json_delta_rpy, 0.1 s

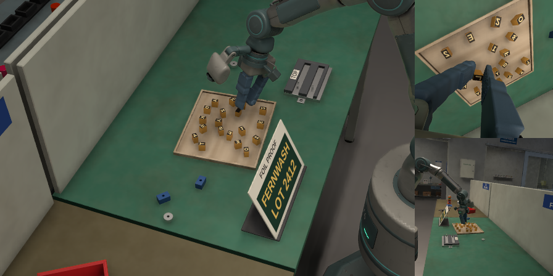R 510 -237 76, 24 16 -96, 80 53 29, 18. Base. Camera 547 1064 1225, 3 -71 -70, -100 -2 -3

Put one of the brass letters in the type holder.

{"arm": {"position": {"x": -22.6, "y": -18.3, "z": 0.5}, "rotation": {"roll": -0.2, "pitch": -0.1, "yaw": 9.9}, "grip": 0.11}}
